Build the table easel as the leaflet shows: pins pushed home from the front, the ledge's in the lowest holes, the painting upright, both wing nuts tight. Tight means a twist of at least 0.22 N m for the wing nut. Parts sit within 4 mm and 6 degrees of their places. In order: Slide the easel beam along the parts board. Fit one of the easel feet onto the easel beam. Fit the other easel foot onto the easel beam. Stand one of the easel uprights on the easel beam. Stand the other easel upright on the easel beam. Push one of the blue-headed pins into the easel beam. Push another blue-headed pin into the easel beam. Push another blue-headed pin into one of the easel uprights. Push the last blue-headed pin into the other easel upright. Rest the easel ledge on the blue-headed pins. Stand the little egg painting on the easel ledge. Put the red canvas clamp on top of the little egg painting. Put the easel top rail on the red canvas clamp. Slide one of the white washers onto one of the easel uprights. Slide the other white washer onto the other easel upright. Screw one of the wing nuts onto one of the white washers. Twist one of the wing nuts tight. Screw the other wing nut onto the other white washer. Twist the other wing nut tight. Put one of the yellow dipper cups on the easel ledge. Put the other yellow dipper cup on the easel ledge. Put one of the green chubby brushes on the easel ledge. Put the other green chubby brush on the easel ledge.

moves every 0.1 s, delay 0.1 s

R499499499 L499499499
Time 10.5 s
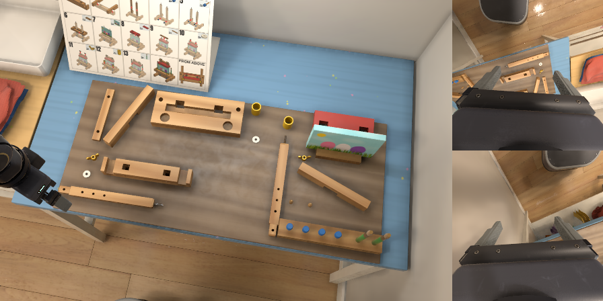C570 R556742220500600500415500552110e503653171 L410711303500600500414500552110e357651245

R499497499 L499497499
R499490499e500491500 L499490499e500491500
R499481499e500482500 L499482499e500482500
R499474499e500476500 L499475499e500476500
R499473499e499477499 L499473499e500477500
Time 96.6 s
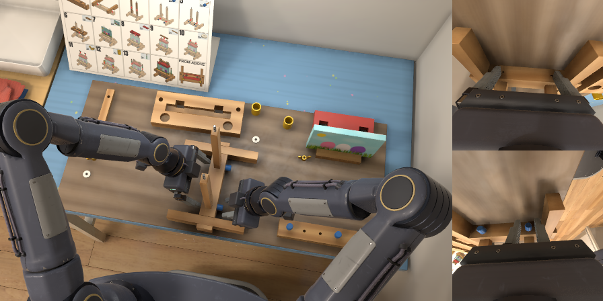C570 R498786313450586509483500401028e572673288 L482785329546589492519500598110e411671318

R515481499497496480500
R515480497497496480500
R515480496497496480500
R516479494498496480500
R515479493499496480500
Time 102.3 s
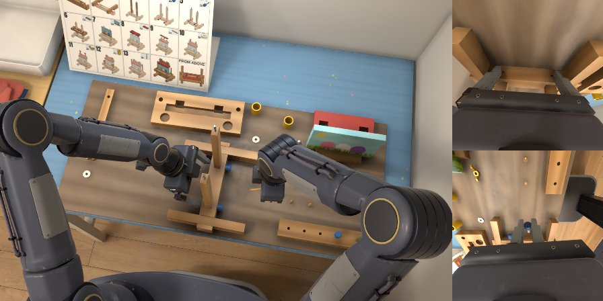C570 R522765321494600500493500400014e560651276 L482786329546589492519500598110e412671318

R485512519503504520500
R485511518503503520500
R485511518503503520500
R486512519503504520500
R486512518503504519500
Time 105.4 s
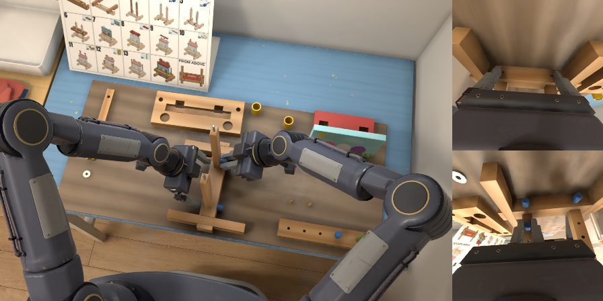C570 R496775341436576511482499402015e579685289 L482786329546589492518500598110e412671318

hold
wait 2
R499499499500501500515
R499499499500501500513
hold
hold
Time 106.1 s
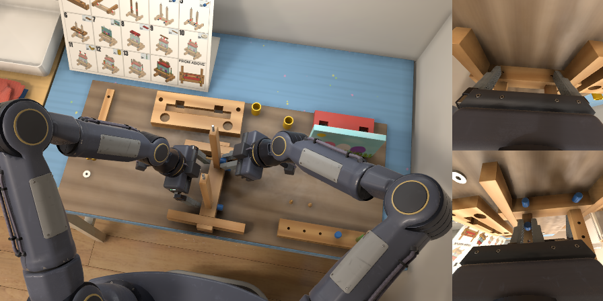C570 R496775341437576511481499402015e579684289 L482786329546589492518500598110e412670318

hold
R500500499
R507499498500500499500
R519496495500500497500
R526495491499499492500
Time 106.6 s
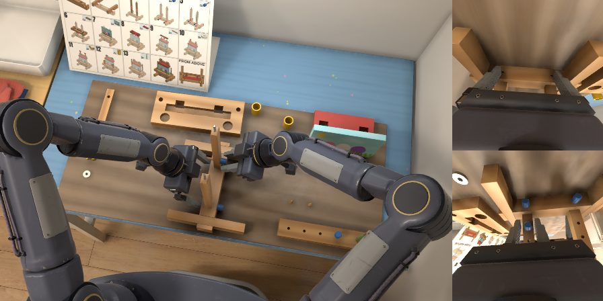C570 R498775340437577511481499402028e579684289 L482786329546589492518500598110e412671318

R527496487497499486500
R525496485496500482500
R525497484497500480500
R527496483497500480500e474466494
R526496482496500480500e475472495
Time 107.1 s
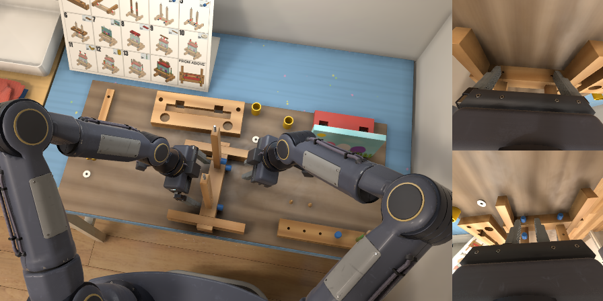C570 R512773334460592507482500402028e573668284 L482786329546589492519500598110e412671318

R527496481496500480500e474474495
R526496482496499480500
R526495481496499480500
R526495481496500480500
R525495480497500481500
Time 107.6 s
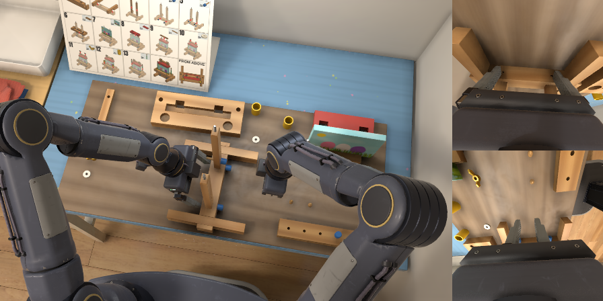C570 R526771324494600501482500402028e560655281 L482786329546589492519500598110e412671318

R526495480496500480500
R525495480496499480500
R525494480496499480500
R525493480497500480500
R525494480497500480500
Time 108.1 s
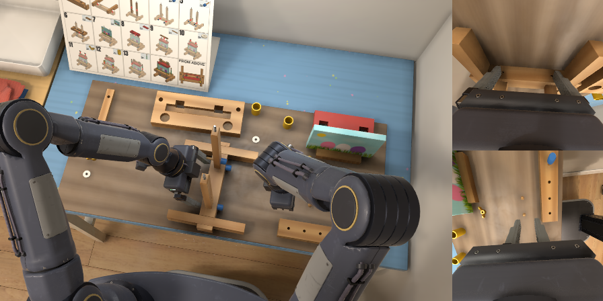C570 R539768314529595495483500402028e548648280 L482786329546589492519500598110e412671318

R525494480496500481500
R525493480496500481500
R525493479496499480500
R524493479497499480500
R523493479497500480500
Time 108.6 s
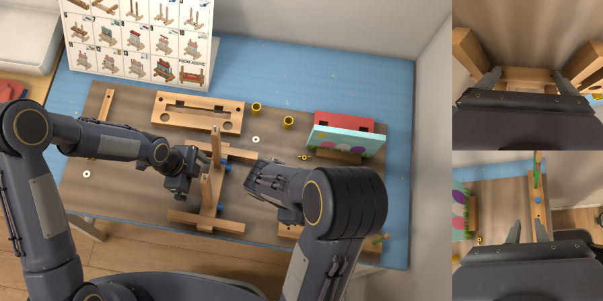C570 R552765304560579490483500401028e538648282 L482786329546589492519500598110e412671318

R523492480496500480500
R522493482496500481500
R517494485497500484500
R511495489498500489500
R505497495499499494500
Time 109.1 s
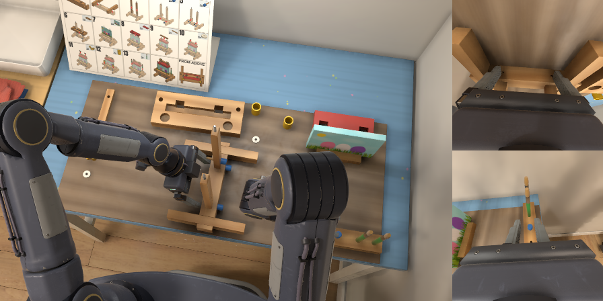C570 R563762296582556486483500401028e528653289 L482786329546589492519500598110e412671318

hold
hold
hold
R504512498
R508525497
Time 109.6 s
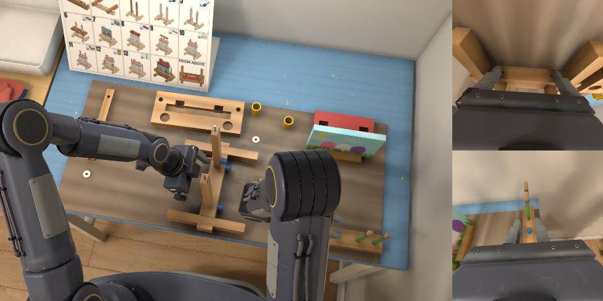C570 R564762295584553486484500401028e526654290 L482785329546589492519500598110e412671318

R510532497
R508529497
R506524497
R505519498
R503510499
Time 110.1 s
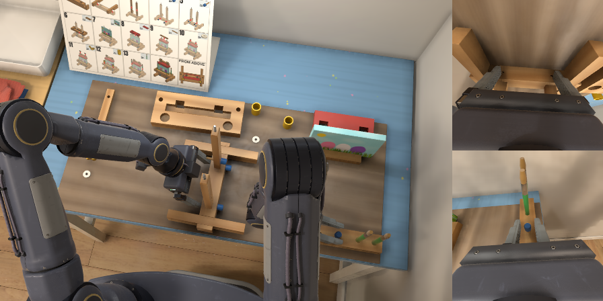C570 R568776294584553486484500401028e524666300 L482786329546589492519500598110e412671318

R501504499
hold
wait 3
R500500499501501500472
hold
R500499499500500500500
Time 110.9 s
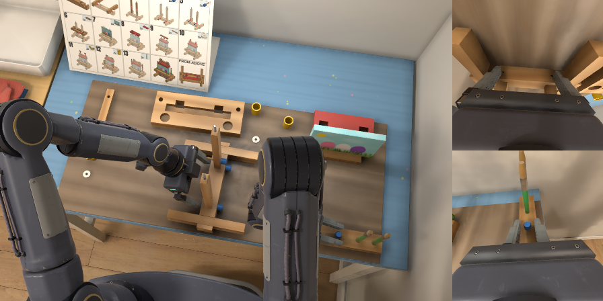C570 R568778294584553486484500401028e524669302 L482786329546589492519500598110e412671318

hold
hold
hold
hold
hold
R500493499
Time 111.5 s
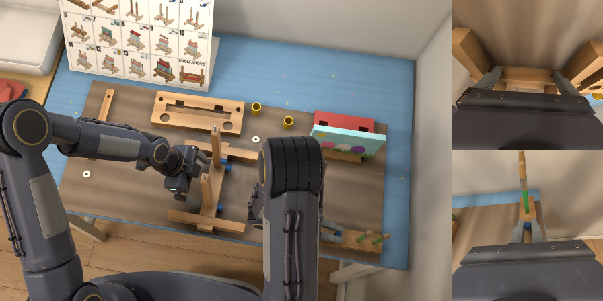C570 R568778294584553486484500401014e524669302 L482786329546589492519500598110e412671318

R500479499
R499471499500500502500
R498471500501500504500
R493478502502500509500
R485485506503501514500
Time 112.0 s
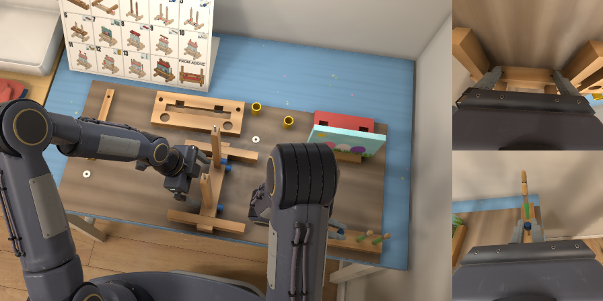C570 R568768294582556486484500401014e528658294 L482785329546588492519500598110e412671318

R479490508503501518500
R476494509503500519500
R474497509504500519500
R472499509504500519500
R471501509504500520500
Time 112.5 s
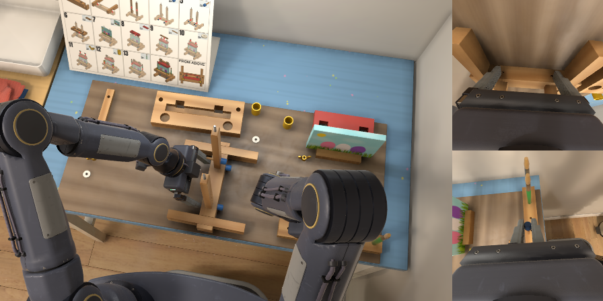C570 R557763298562578490483500401014e538646280 L482786329546588492519500598110e411671318

R471502509503501520500
R470504508503501520500
R470506508504500519500
R470507507504500519500
R470507506504500520500
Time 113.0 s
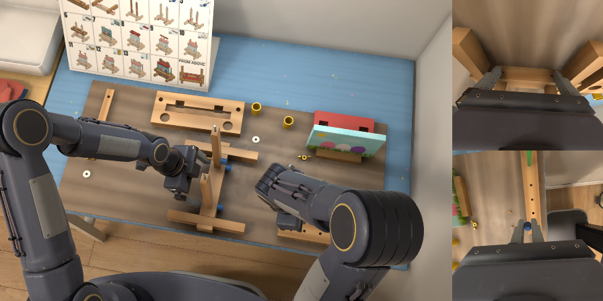C570 R542765303531595495482500402014e547643273 L482786329546589492519500598110e412671318

R471508506504500520500
R470509506504500520500
R469509506503501520500
R469508505503501520500
R470508505504500520500
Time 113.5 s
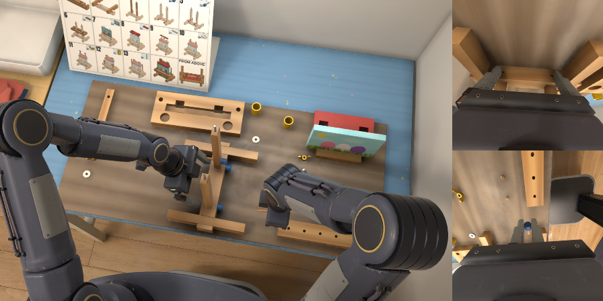C570 R526770307497600501482500402014e555646273 L482785329546589492519500598110e412671318

R470509504505500520500
R471509504504500519500
R471508504504500519500
R473507504503501519500
R477505502503501517500
